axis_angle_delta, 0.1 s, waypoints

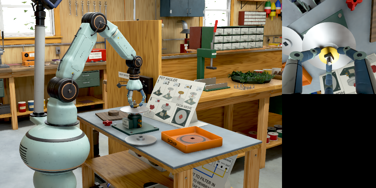R 449 66 150, 0 0 -100, 84 54 0, 51, tips 0 -33 146, 29 16 146, -29 16 146. Base. Camera -618 -1592 615, 55 81 -20, 83 -56 -1

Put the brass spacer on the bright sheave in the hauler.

position: 0.0 0.0 -0.7; rotation: 0.18 -0.20 -0.96 0.5; gripper: 3.6; thumb: 0.0 0.9 -0.3; index: -1.2 -0.7 -0.4; middle: 1.2 -0.7 -0.4
base: 0.0 0.0 0.0
